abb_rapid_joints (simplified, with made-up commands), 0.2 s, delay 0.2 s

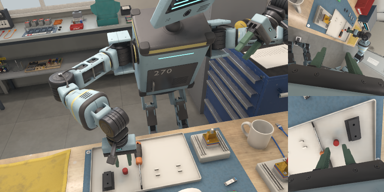R joints 120 52 -93 92 -87 90 -134, 544 -320 67, -1 1 -100, -10 -99 -1, 34. L joints 131 60 -60 114 -53 80 -99, 402 170 358, 16 -69 -71, 17 -69 71, 55. Torso joints 410. Base. Camera 1041 -293 740, -78 11 -61, 20 98 -7
T_ROB_R: MoveAbsJ [119.9,52.0,-92.5,92.1,-87.3,90.3,-134.3], v10, fine, tool0;
T_ROB_R: g_MoveTo 34.4;
T_ROB_L: MoveAbsJ [130.5,59.7,-59.6,114.2,-53.4,80.1,-99.4], v10, fine, tool0;
T_ROB_L: g_MoveTo 55.0;
Set_torso [409.8];
Set_base [0.0,0.0,0.0];

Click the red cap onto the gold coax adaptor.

T_ROB_R: MoveAbsJ [119.8,52.1,-93.3,92.3,-87.6,89.2,-134.1], v20, fine, tool0;
T_ROB_L: MoveAbsJ [130.6,59.6,-59.5,114.2,-53.4,80.2,-99.4], v10, fine, tool0;
